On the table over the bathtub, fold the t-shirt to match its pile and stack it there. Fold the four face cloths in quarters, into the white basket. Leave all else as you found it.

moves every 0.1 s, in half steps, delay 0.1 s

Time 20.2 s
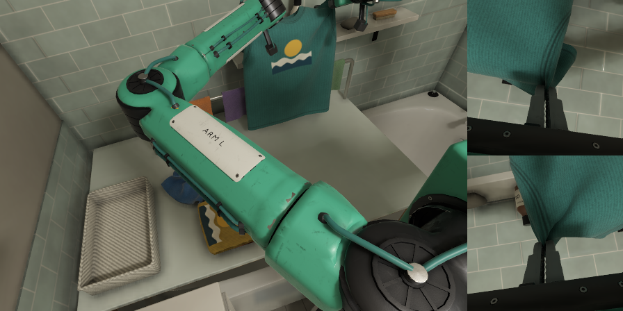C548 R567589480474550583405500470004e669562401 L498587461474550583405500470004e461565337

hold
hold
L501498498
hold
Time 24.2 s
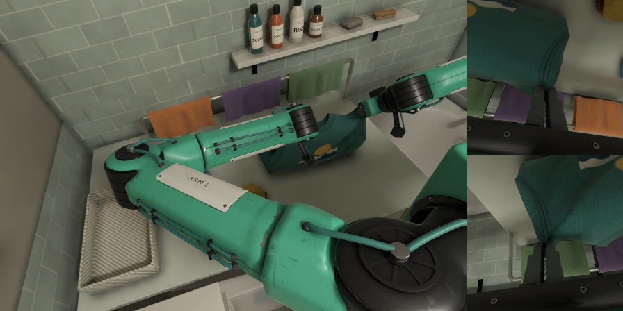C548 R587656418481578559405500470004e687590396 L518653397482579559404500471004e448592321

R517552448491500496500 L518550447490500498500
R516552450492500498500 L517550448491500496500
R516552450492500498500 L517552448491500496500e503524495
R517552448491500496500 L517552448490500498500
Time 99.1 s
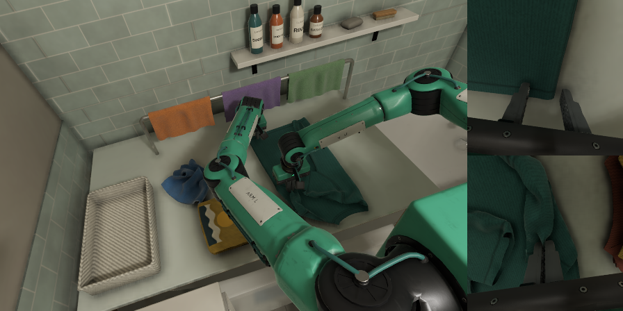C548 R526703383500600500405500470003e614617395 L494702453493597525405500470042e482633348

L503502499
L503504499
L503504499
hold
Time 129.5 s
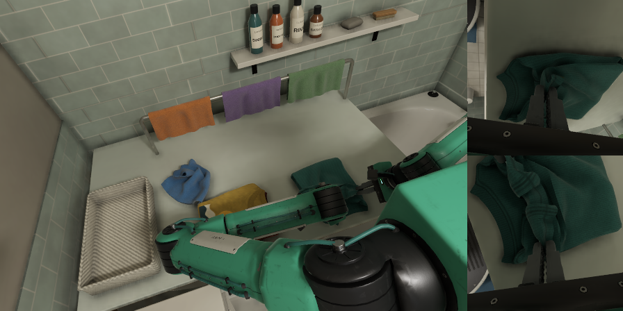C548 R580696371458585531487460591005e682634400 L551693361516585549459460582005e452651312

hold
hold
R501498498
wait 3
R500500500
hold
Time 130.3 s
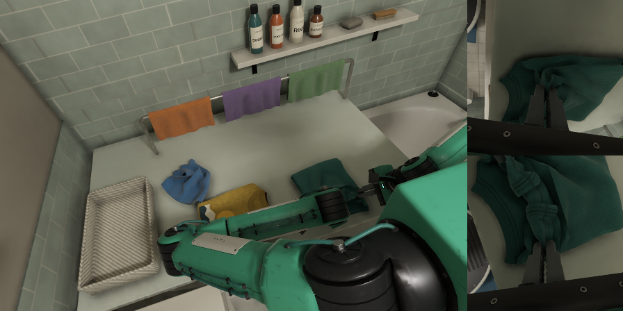C548 R580696371458585532487460591005e682634400 L551693361516585550459460582005e452652312

hold
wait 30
R505500498498500499500 L495500497498502499500
R511502496495500497500 L488502497496502498500
R511502496494498499500e513482501 L486502496495502496500
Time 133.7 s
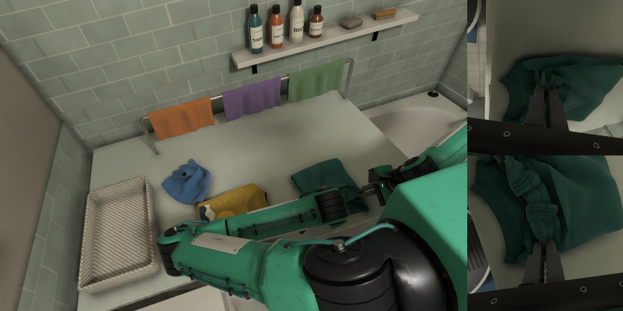C548 R581697371458586530486461591005e683634399 L550694361517586548460461583005e451651311

R510500498494498499500e513482501 L489502495495502496500
R508500497 L495500497496502498500
hold
hold
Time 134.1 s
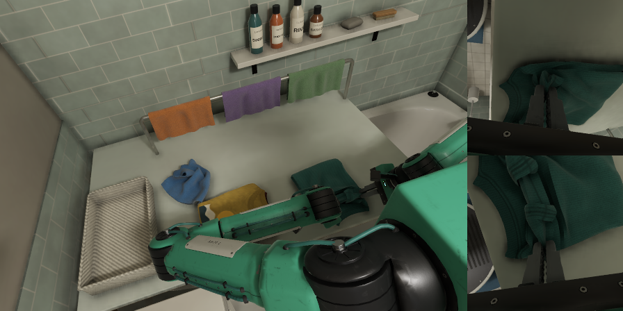C548 R582697370459587527485465592005e685632399 L548694360519587546460465585005e449649309

R501498498
hold
hold
R501498498500500500514 L501500498500500500513
hold
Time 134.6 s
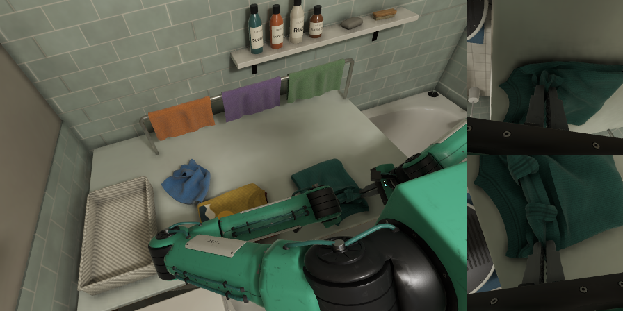C548 R582697370459587527485465592009e685632400 L548694360519587545460465585017e449649309

hold
hold
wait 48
R502492496 L500490496
R503486495498498499500 L502482492
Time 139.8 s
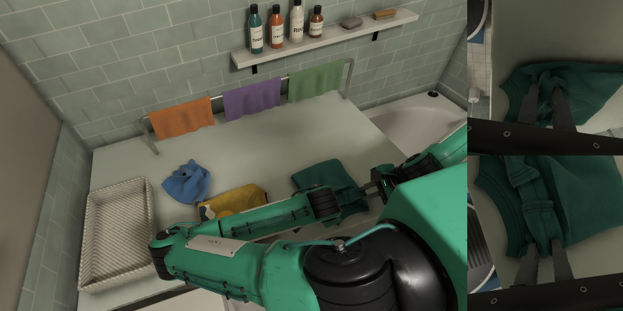C548 R582696370459587527485465592019e685631400 L548693360519587545460465585018e449649309

R500478496493496497500 L503476495494502499500
R498472499486494496500 L503472499486506496500
R494474508483492494500 L499474506481508493500
R491478511479492493500 L498480510478508494500
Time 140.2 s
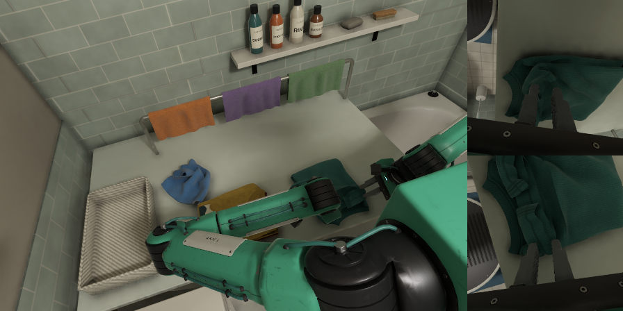C548 R582692371460590517480473594019e686625401 L548689360523590537462473589018e447644312

R489482510481494493500 L499484513483506494500
R492488507488496497500 L500490509489504495500
R497494503494496499500 L500494504495502497500
hold
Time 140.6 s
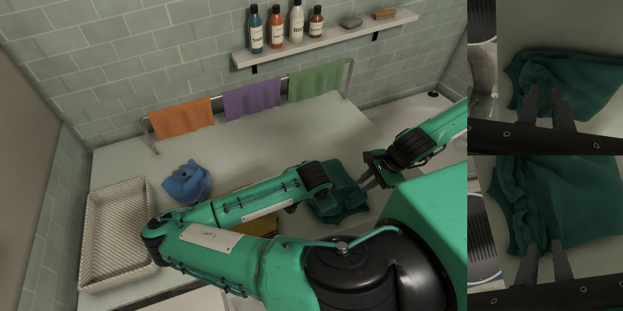C548 R580689373463593506476484596019e685620403 L548686363527592527465483592018e447640315

R501498498500500500500
hold
hold
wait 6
R499492511497492501503 L502496501497494501503
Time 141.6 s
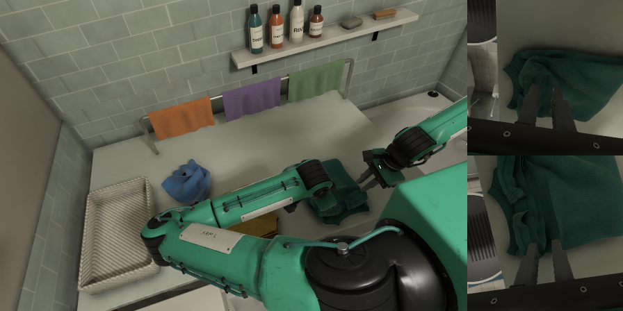C548 R580689373463593506476484596019e685620403 L548686363527592527465483592018e447640315

R499486526495484502510e513466500 L501494503497488503507
R497480540490476502500 L502492505495480502500
R495476548488470501507 L504490506495474502505
R493474549488468503500 L506488507492474503500
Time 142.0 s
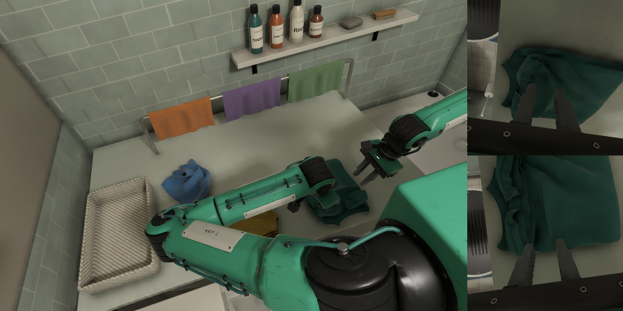C548 R579685382462592492458490590036e689611403 L548685364521594527450486586030e449642318

R490476546488468503506 L506490507492474503505
R489480543488468503500 L507492508494472504500
R490482537488468503507 L506494507494472504504e522502530
R490486531487466505500 L506494507492472503500
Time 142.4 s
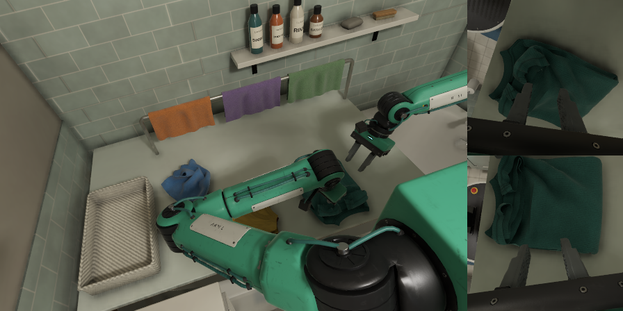C548 R577681391463590476440497580049e688608403 L550683366514596526436489576039e454643325

R493490525489466504505 L507494508493472501504
R493496519490466502500 L507498508496472500500
R492498514492466503505 L507498508496470500504
R487500509493466501500 L508498506496468500500
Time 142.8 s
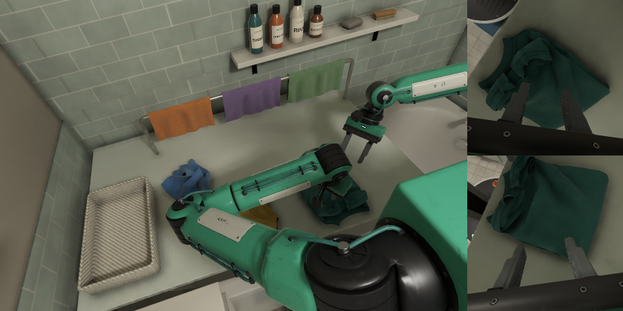C548 R575680396469586460422500562059e683611405 L551683368509597524421492560047e459646329

R485500509495466502505 L510500507496466498504
R482502505495466502500 L511500509496466498500
R480504504496466500505 L512500508496466498503
R479504503496466500500e439504514 L512500508496466498500
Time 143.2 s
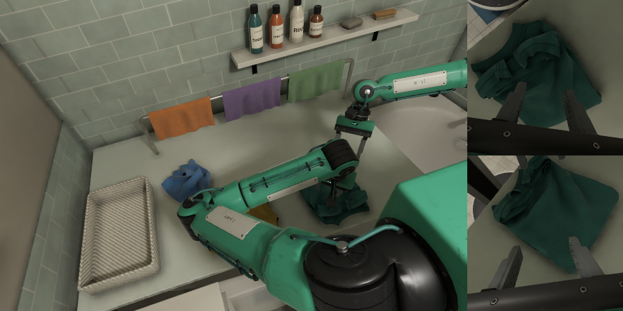C548 R572681398479584449408502540069e673614408 L553683370504597522408495538054e464650333

R477506503496466500505 L512502508496466498504
R474506499496466500500 L512502508496466498500e524512515
R472508498494466499505 L514502508496466498504e517496521
R472510498493466501500 L512504508496468498500e512482526
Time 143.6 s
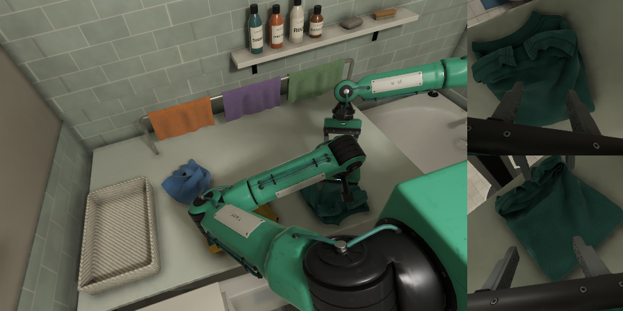C548 R566683398493581442401503515079e659616410 L556684372500598520401497513062e470652337

R473512496495466502505 L512506508495468497504e511482525
R473512496496466500500 L512504508496466498500e513492519
R475514497496466500505 L510504507496466498503e514492517
R476516495495466502500 L511506505496466498500e511484520
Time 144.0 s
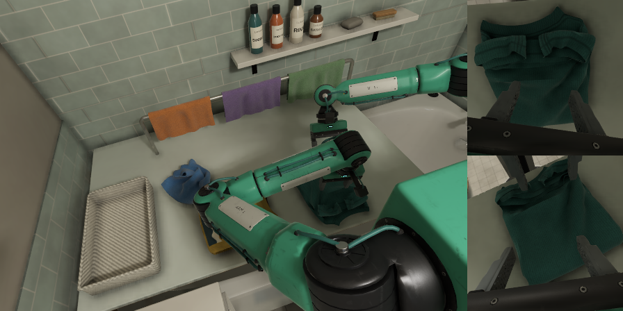C548 R560686398508578438401502489089e644619410 L558685374497599516401499488069e473649341

R478522496496466500500 L508512506496468498500e503482517
R479538497497476501500 L506536505496478498500e505502503
R480554495500488500500 L507558503499488497500e505522489
R486552496500496500500 L506558501
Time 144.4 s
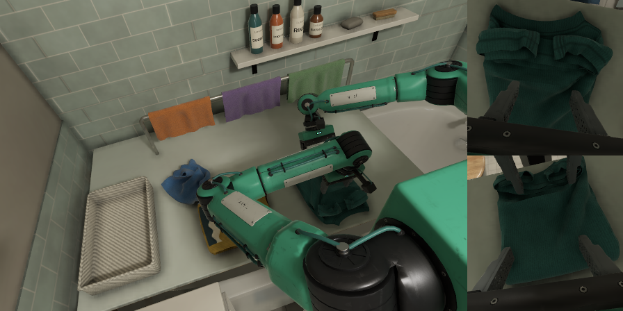C548 R555696398519577439404500471089e631624407 L560695376496599513404500470069e474649342

R492538498 L503544499
R498520499 L502524501
R501506498 L503508499
hold
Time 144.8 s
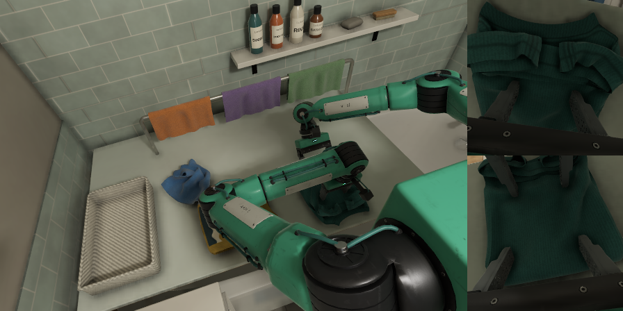C548 R554700398519577439404500471089e629627406 L560699376496599513404500471069e475652341

hold
hold
R501502498
R501506498
R501510498
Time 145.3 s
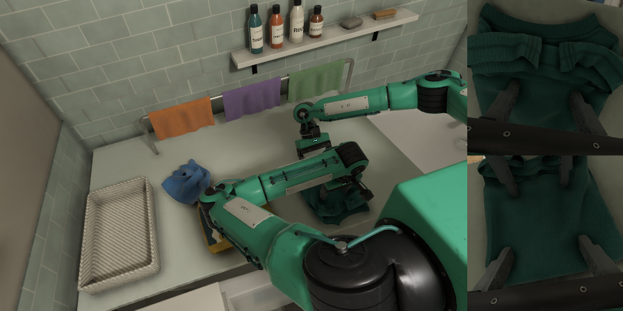C548 R554700398519577439404500471089e629627406 L560699376496599513404500471069e475652341

R501510498
R501510498
R501496498
hold
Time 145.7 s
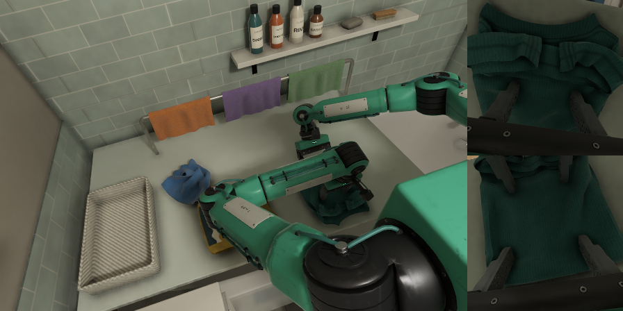C548 R554701398519577438404500471089e628628406 L560699376496599514404500471069e475652341

hold
hold
hold
hold
hold
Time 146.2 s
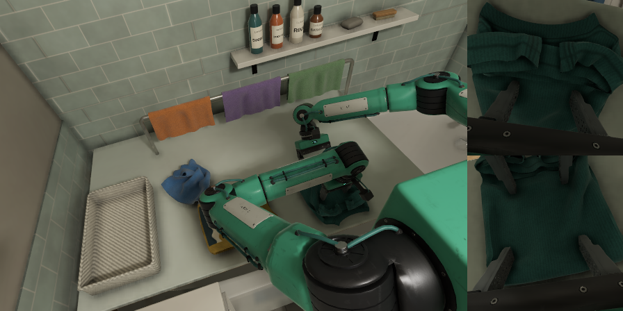C548 R554701398519577439404500471089e628628406 L560699376496599513404500471069e475652341

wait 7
L504498491498500499500
L508500484496500498500
L509500476495500497500
L512500470494500499500
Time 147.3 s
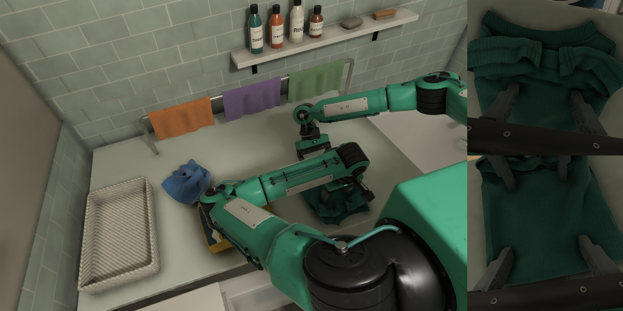C548 R554701398519577439404500471089e628628406 L561699373497599511404500471069e475653340

L512500468494500499500
L513502466493500497500
L512502468493498497500
L510500469492498498500
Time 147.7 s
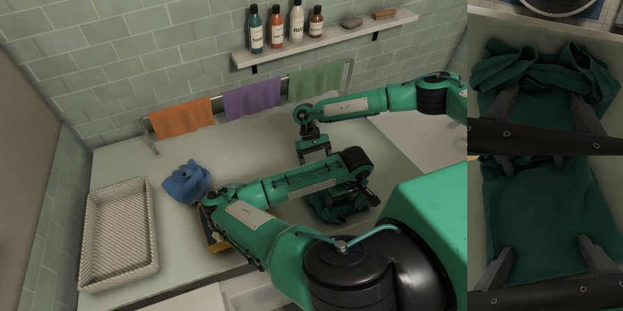C548 R554701398519577439404500471089e628628406 L564700366499600505405500470069e476656339

L511500467494500499500
L511502467496500498500
L512502468496500498500
L510502469
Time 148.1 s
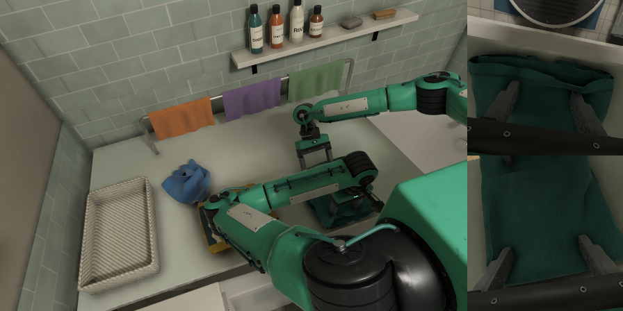C548 R554701398519577439404500471089e628628406 L566701360500600502405500470069e477658338

L510502469496500498500
L511502467e503504499
L510502469e504504500
L512502470
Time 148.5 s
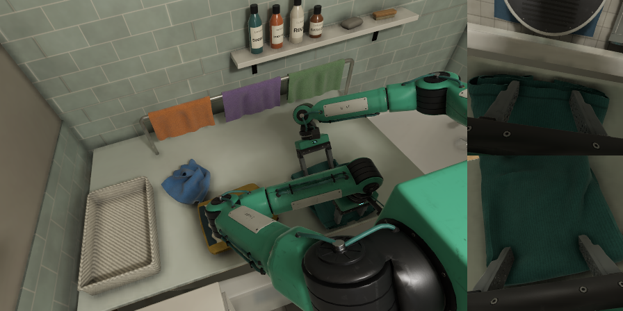C548 R554701398519577439404500471089e628628406 L568701353500600501405500470069e478660337

L510502469
L510502469
L512502470
L511504472
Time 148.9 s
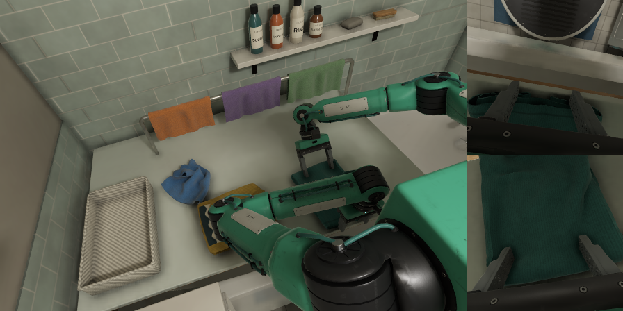C548 R554701398519577439404500471089e628628406 L570702346500600501405501470069e479663336

L508502477
L506500483
hold
L502500496
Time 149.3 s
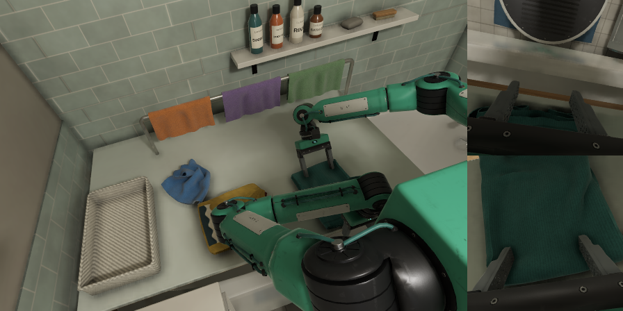C548 R554701398519577439404500471089e628628406 L571703344500600501405501470069e480664335

hold
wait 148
R500488504502502501497 L496476498499508502497e494468523
R501474512504506502492 L494452499502514501500e489438548
R502460519504510500500 L490432502504522502500e482410562
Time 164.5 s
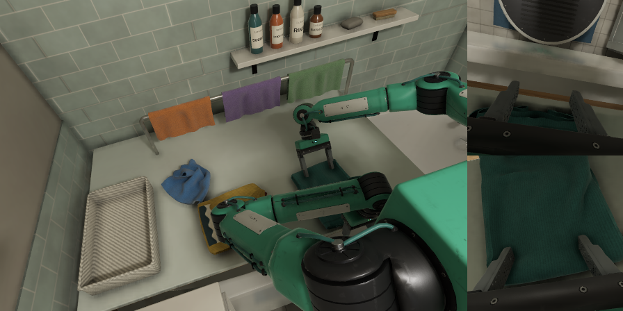C548 R554699399518577439404500472080e629626406 L570699344500600501404500474066e479658340

R503456521504514500495 L484426501504528502492e481412551
R504458520506522501500 L478440505506530501500e473432525
R509468515509530500495 L472466507507530499500
R513474515510532498500 L467478514505532498500
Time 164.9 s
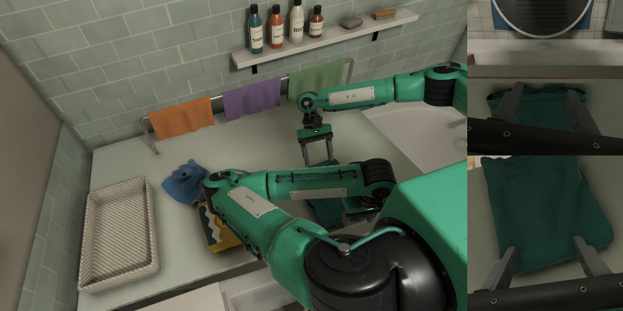C548 R555691404508580441401501489071e637621409 L566686345500600506400501497058e474643346

R517476515510534498495 L462480520506532496496
R521478516509534500500 L457482526508530497500
R523478517507534499495 L455484530508530497500
R524480515507534499500 L455486532507530499500
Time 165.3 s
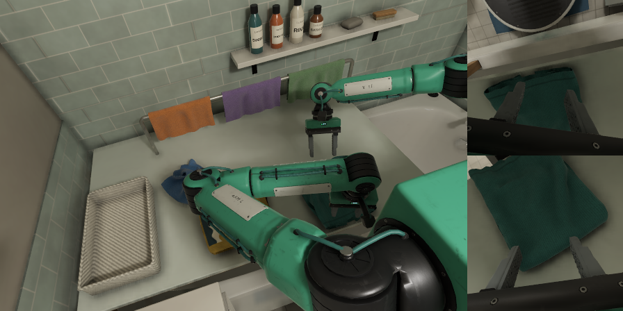C548 R558687407496584446401503511060e649617410 L558682350504599510402502518054e462635340

R524484515510534498495 L453488536507530499496
R525486513510534498500 L453490540508530497500
R523486513507534499496 L454492543508532497500
R519488511507534499500e543480498 L456492544508532497497
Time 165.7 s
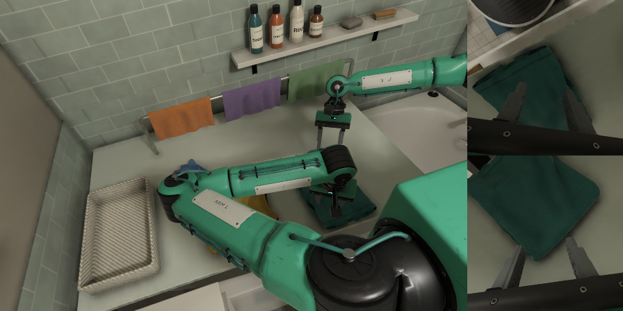C548 R564683411485587454407503536051e661613410 L548680359508599513408502540050e451628331

R518490508510534498495 L459494547508530497495
R517492506510534498500 L465496548508530497500e476474471
R512492503507534499500 L470498546508530497500
R507496503508532497500 L476498546507532499500
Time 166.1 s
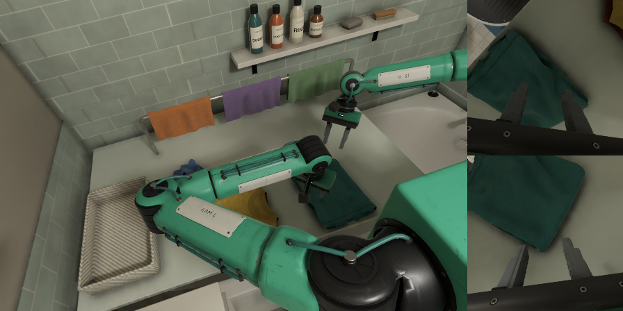C548 R567681413474591466421501562047e669609409 L538679370515598516422501562045e445622324

R504502500506534496500 L482502549505532498500
R500510496506534496500 L487510551504534495500
R501518494504534495497 L492518551504534495500
R500524491504534495500 L495526553504534495500
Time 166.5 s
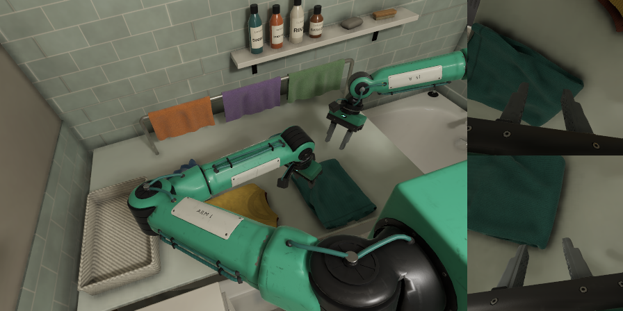C548 R568684413471593477439500580043e672607408 L535681382521597515440501580045e445622324

R498530490504534495500 L501534555504534495500
R497536488503534495500 L504540559503534497500
R495538487503534495500 L505540557503532497500
R495532487504526495500 L505532546503526497500e523510531
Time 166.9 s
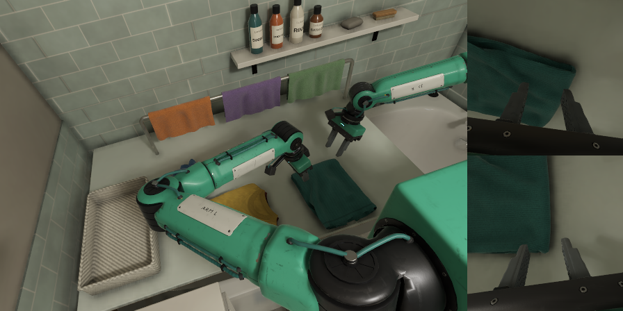C548 R567690411470594486459501591044e671608409 L536689393527596511460501591045e450625330

R496520489503518497500e483502503 L506522531502518496500
R499510493501510498500e490500502 L504508515501510498500
Re493502501
hold
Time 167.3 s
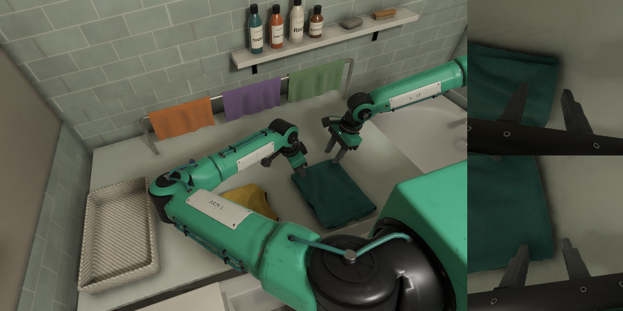C548 R566695409470595491470500595044e669608409 L536693399530595508471501596045e452626333

hold
R503502495 L499504497
R502510492 L497510497
R502516490 L497516497
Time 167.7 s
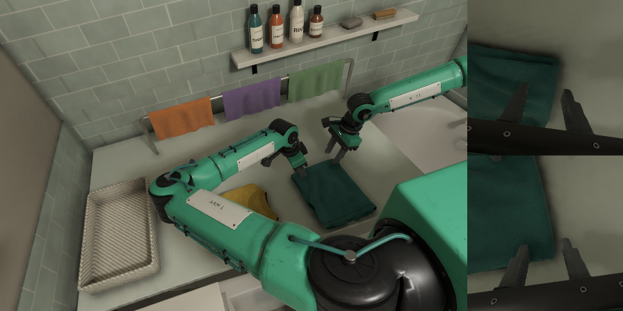C548 R566695409471595491470500595044e669608409 L536694399529595508471501596045e452627332

R502520492 L499518497
R501522494 L499522497
R500522496 L500522500
R501518498 L501518498
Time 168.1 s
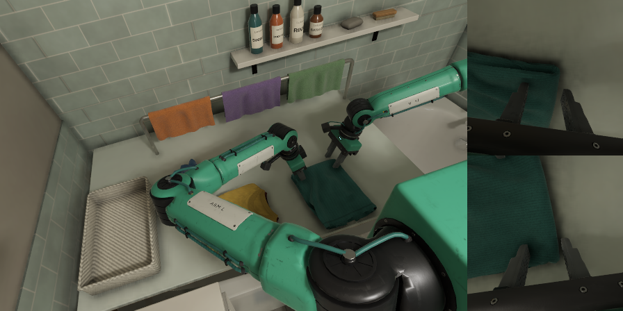C548 R566700408471595491470500595044e668611409 L536698399529595508471501596045e453629332

R503512499 L501510498
L501504498
R501500498
hold
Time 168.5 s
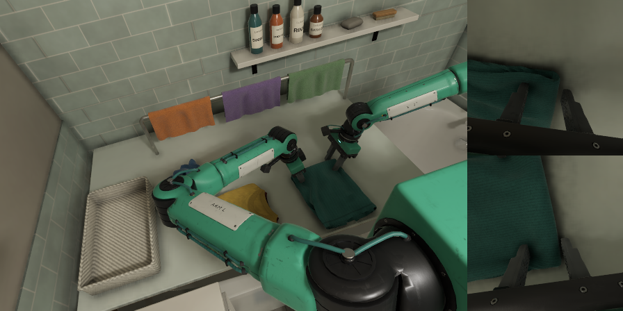C548 R566702408470595491470500595044e668612409 L536700399529595508471501596045e453630332

hold
R501500498500500500494 L501498498502500501493
R502500496500500500488 L502498496502500501487
R503498495 L503498495500500500500
R503498495502500501494 L503500495500500500494
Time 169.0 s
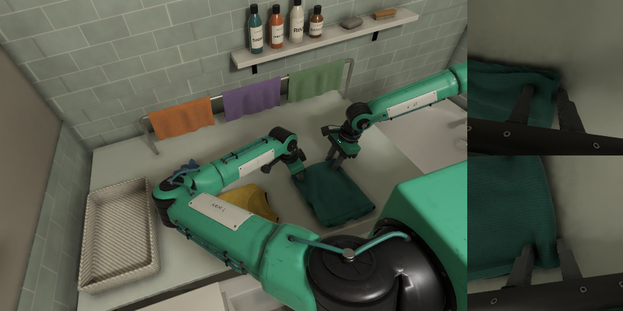C548 R566703407471595490470500595032e668612409 L536700399529595509471500596032e453630332

hold
R502500496500500500493 L500498496500500500493
R502500496 L500498496
R503500495501500498494 L502500496500500500493
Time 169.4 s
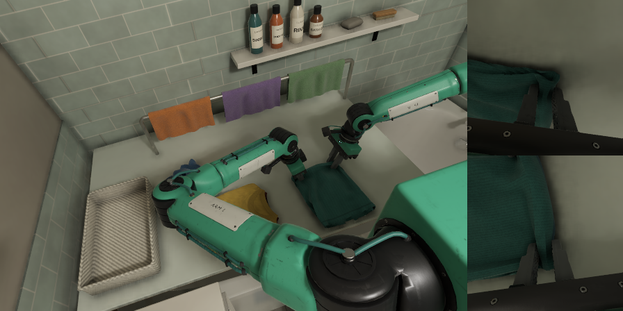C548 R567702407470595491470500595019e669612409 L536700398529595509471500596019e452630331

L503500495
R502500496500500500494 L503498495500500500495
R503500495
L502500496500500500495
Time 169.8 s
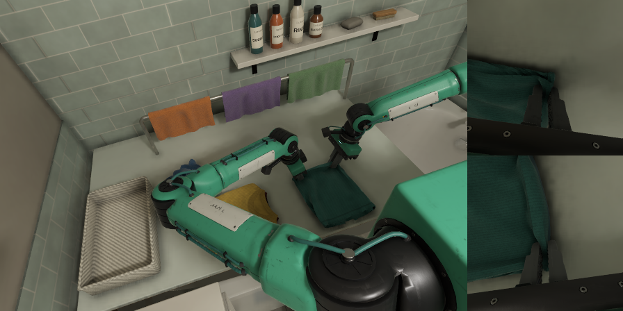C548 R567703406471595491470500595009e669612409 L536700397529595509471500596009e452630331

R503500495 L502500496500500500495
L502498496
L502498496
hold
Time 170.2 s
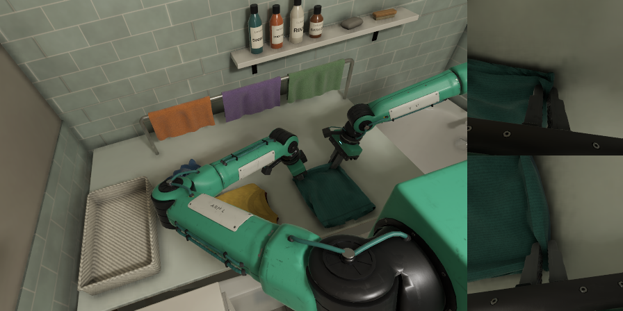C548 R567703406471595491470500595009e669612409 L536700397530595509471501596007e452630331

hold
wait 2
R501484494 L501484494
R502468490 L502468492
R503450488e508468502 L504450491
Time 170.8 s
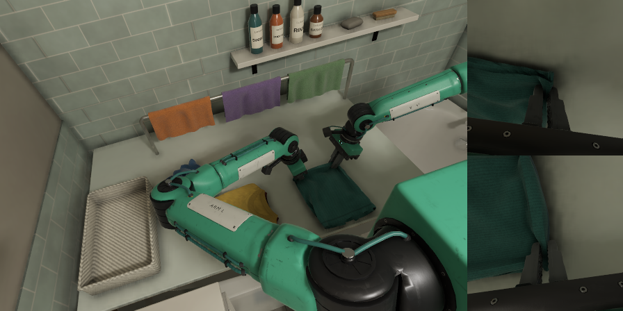C548 R567698405471595491470500595009e670611409 L537696396530595509471500596007e452629331

R504440486 L506440487
R504434486 L507434485
R502434486 L504434486e494466504
R502434486 L504434486
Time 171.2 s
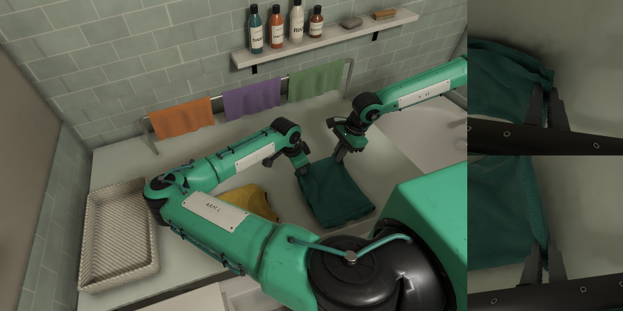C548 R568684402471595491470500595009e672603409 L537682393529595509471500596007e449622331

R505434485 L505436485
R505434485 L505436485
R505436485 L506434487
R503436488e506466496 L505434489
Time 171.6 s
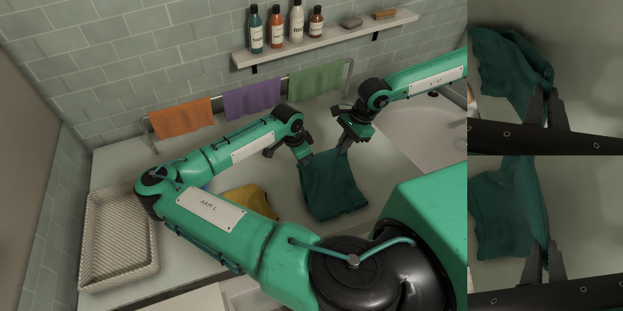C548 R569672400471595491470499595009e675596408 L538670391529595509471500596007e448616330

R504434491e504464495 L503434493
R503434493e509470495 L501434494
R501434494e504472495 L502434496
R500434500e504472495 L501434503
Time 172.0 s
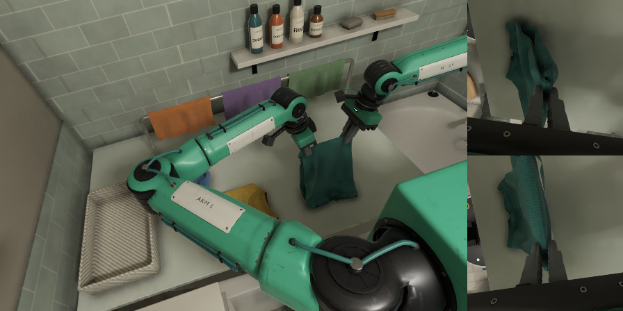C548 R569656398471595491470499595009e677588406 L539654390529595509471500596007e447609331

R497434507e500472496 L498436508
R497436512e500472496 L496434514
R495436515 L495436515
R493436519 L496438518
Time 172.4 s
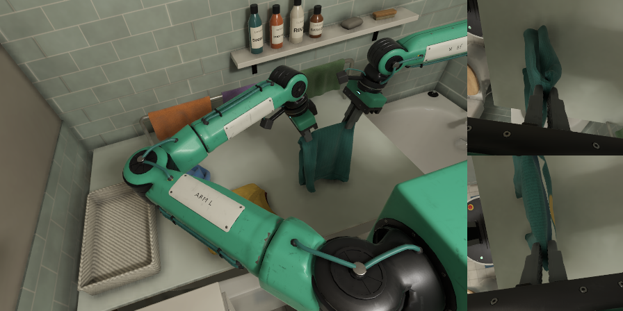C548 R568643402471595491470500595009e677582405 L538640393530595508471501596007e448603332

R493440519 L495442520
R495454515 L494452517e508472510
R495468511 L497468512
R497482505 L497484505
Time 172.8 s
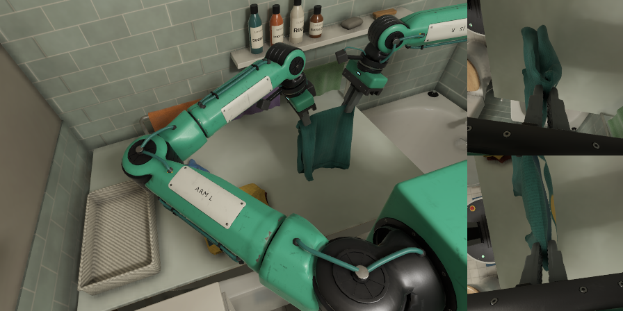C548 R567634405471595491470500595009e676578405 L537632397530595508471501596007e450597334

R500494500
hold
hold
B499501500
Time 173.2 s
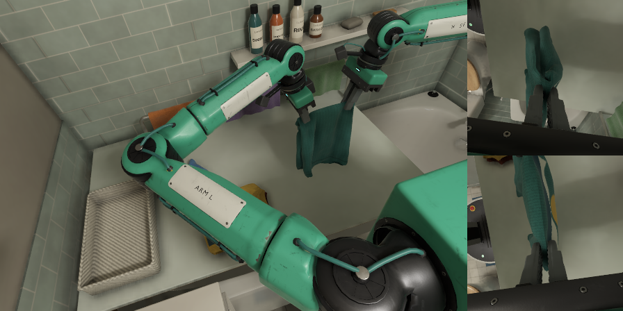C548 R567634406471595491470500595009e676578405 L536632397530595509471501596007e450597334

B495509500
B488521500
B480534500
B475543500
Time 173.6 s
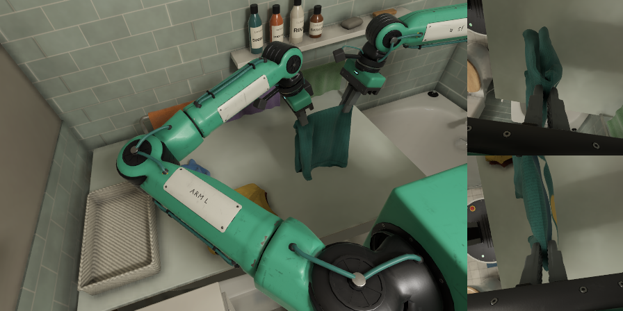C548 R561634400470595491470500595009e670578398 L531632391529595508471501596007e443597327

B473548500
B473547500
L505500504 B476540500
B483529500
